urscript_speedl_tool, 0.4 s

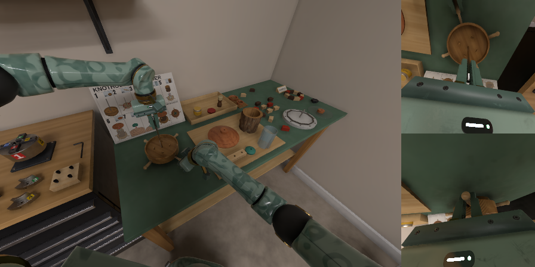R -86 524 356, -52 77 37, -58 0 -82, 12. L -190 366 427, 0 100 0, -90 0 -44, 8. Base. Camera 554, 0 70 72, 100 0 0

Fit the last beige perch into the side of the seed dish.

speedl(in_tool([0.022, 0.001, -0.020, 0.00, 0.00, 0.00]), a=5) # right
rq_move(255) # right
speedl(in_tool([-0.005, 0.005, 0.002, 0.00, 0.00, 0.00]), a=5) # left
rq_move(255) # left
set_base([0.000, 0.000, 0.000])
